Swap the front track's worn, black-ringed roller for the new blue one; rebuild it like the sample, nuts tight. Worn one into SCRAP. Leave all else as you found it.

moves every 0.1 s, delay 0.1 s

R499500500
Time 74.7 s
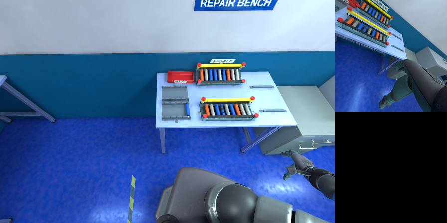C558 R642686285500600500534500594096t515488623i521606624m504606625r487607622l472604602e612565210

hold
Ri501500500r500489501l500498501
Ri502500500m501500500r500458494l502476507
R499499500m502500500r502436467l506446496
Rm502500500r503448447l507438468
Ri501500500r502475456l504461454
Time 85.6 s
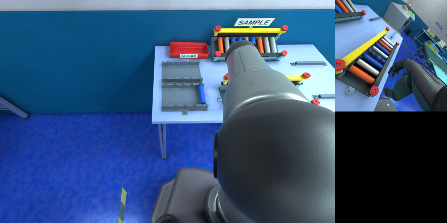C558 R576617334501600500600499499040t515519624i523574625m506575625r490540566l479539560e524531255

R489518509e512500517
hold
hold
hold
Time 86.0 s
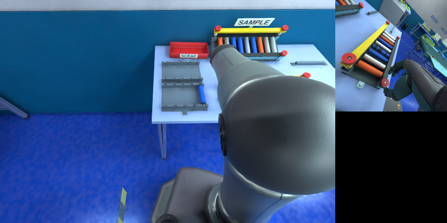C558 R571622337500600500600500493040t515519624i523574625m506575625r490540566l479539560e527531259

hold
hold
hold
hold
R501500498
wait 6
R501502499
R501504499e501500503
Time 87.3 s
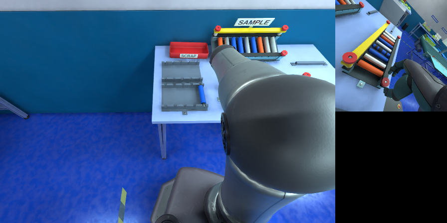C558 R571623337500600500600500493040t515519624i523574625m506575625r490540566l479539560e527531259

R501509498e503500504
R501512498e505499505
R501510498501501500500
hold
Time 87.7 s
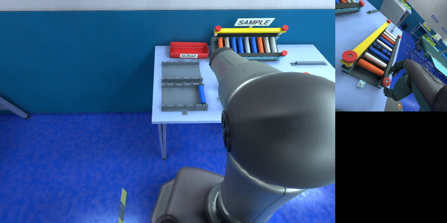C558 R571625337500600500600500493040t515519624i523574625m506575625r490540566l479539560e528531260

hold
hold
hold
Rt500511500i500489500m500489500
Rt501512498i500494499m500495499r500500499l500500499
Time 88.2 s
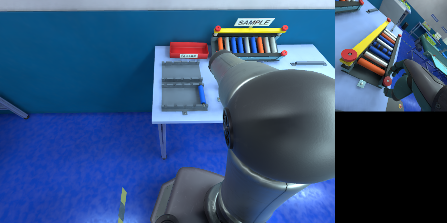C558 R571627337500600501600500492040t515519624i523574625m506575625r490540566l479539560e528531260

Rt500504500i500496500m500497500r500500501l501500500
Rt500502500i500496500m500496500r500500501
Rt500504500i500496500m500496500r500500499l501500500
Rt500506499m500496499l500500499
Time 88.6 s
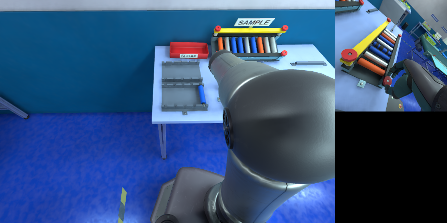C558 R571627337500600501600500492025t515527624i524566626m506567625r490540566l479539560e528531260

Rt500506499i500496499m500497499r500500497l500500498
hold
R501500499500497500500
R501500499500492500500t500506499i499496499e500499494
R501500499500483500500m500499500e502497486
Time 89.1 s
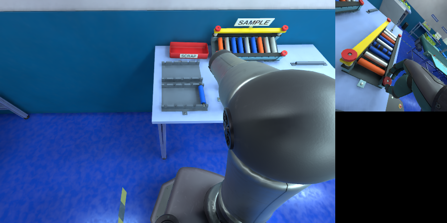C558 R571626337500600501600500493020t515529624i524564625m506564624r490540564l479539558e529531260

R501500499500473500500e506495476
R501500499500463500500i500496499m500498500r500501499l500501499
R501500498500457500500
R500500498500454500500t500506499e550490462
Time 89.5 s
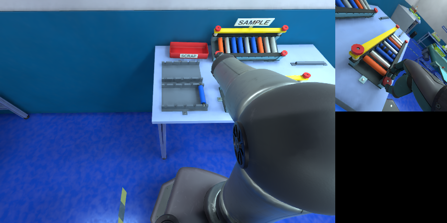C558 R572626337500600500597500523018t515530624i524563625m506563624r490541563l479540557e534528251

R500501499501453500500i499497500
R499501499501454500500t500505499i499496500m500498500r500500499l500500499
R499502499501458500500t500505498i499496499m500497499r500500498l500500498
R500502499500468500500t501505499r500500497
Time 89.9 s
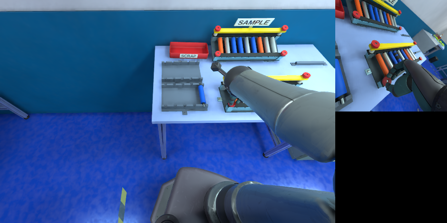C558 R572626337500600500578500563013t515534623i523562625m506563625r490541563l478540556e548526243

R499502499500480500500t500503499i500497499l501501498
Rt500501500i500498500m500498500r500500497l501501498
Rt500499500i500499500m500499500r500501498
Rt500498500r500501499
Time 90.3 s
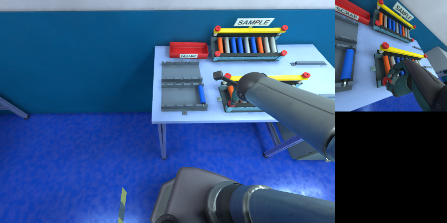C558 R571626337500600501557500582012t515535623i523561625m506563625r490541560l479541554e561528237

Rt500497501i500501500m500500499r500500501l500499501
R499501498r500500502
R499499498t500494501i500504501m500503500l501499502
R500495498t500488501i501510501m500508501r499500503l501498503
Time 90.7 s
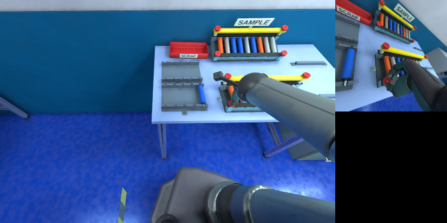C558 R571626337500600501556499583013t515534623i523561625m506563625r490541560l479540554e562528237

R500488499t500485501i501513501m500511501r500500504l501498503
R501481499i501512500l500499503
R501477499i500506500r500500502
R501478499r500500502
